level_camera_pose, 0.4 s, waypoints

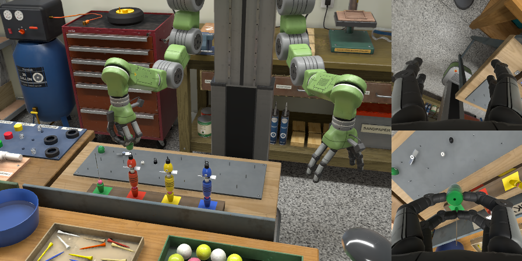R -254 713 1168, 0 100 0, 73 0 -68, 22, tips 18 -22 131, 18 16 131, -18 7 127, -18 -7 127. L 392 709 986, 1 100 0, -95 1 -31, 126, tips 18 74 147, 18 -74 147, -18 -74 147, -18 74 147. Base. Camera 871, -1 50 87, 100 2 0
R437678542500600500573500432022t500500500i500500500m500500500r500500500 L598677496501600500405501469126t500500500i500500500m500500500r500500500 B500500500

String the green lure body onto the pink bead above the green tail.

R423661528499600499573500432009t500507496i500490495m500499499r500501499
